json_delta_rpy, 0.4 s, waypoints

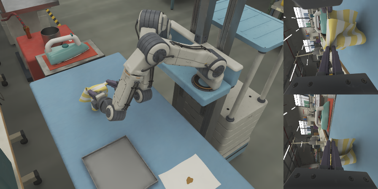R 632 -113 971, 22 -92 -31, -8 30 -95, 2. L 739 -90 971, 7 -95 -31, -7 30 -95, 6. Camera 969 711 1745, -39 -60 -70, -84 54 0

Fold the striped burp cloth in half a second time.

{"right": {"position": {"x": -13.9, "y": 58.2, "z": -14.7}, "rotation": {"roll": 11.9, "pitch": 2.6, "yaw": 0.1}, "grip": 0.00}, "left": {"position": {"x": -14.2, "y": 58.8, "z": -15.6}, "rotation": {"roll": 11.5, "pitch": 2.9, "yaw": 0.2}, "grip": 0.09}}
